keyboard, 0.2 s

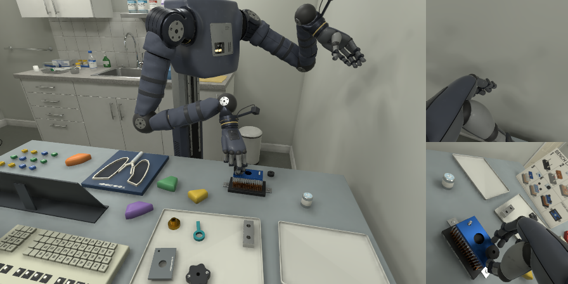R 85 449 670, 1 100 1, 21 0 -98, 30, tips 15 25 124, 23 70 125, 6 69 125, -10 40 66, -21 39 59. L 462 115 831, 13 66 -74, -95 -13 -29, 96, tips 15 12 123, 21 -106 124, 4 -106 125, -13 -107 122, -28 -104 102. Base. Camera 535, 0 46 89, 100 0 0

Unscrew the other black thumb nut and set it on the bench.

R> e22 x12 thumb 0 9 0 index 0 -10 0 middle 0 -4 0
